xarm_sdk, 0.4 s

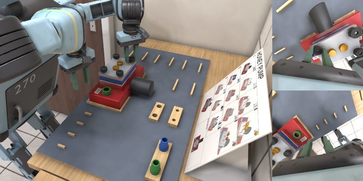R 266 43 155, 0 0 -100, -35 -94 0, 38. L 349 299 141, 0 0 -100, -66 -75 0, 28. Base. Camera 678 -472 626, -29 73 -62, 93 38 1
right.set_servo_cartesian([266.3, 43.5, 155.2, 179.9, 0.0, -20.5])
right.set_gripper_position(295)
left.set_servo_cartesian([349.1, 299.5, 140.9, -179.9, 0.1, -41.7])
left.set_gripper_position(220)
base.move(0.0, 0.0, 0.0)

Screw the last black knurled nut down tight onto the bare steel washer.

right.set_servo_cartesian([266.4, 43.4, 155.2, 179.9, 0.0, -20.5])
left.set_servo_cartesian([349.1, 299.5, 140.9, -179.9, 0.1, -31.8])
left.set_gripper_position(336)
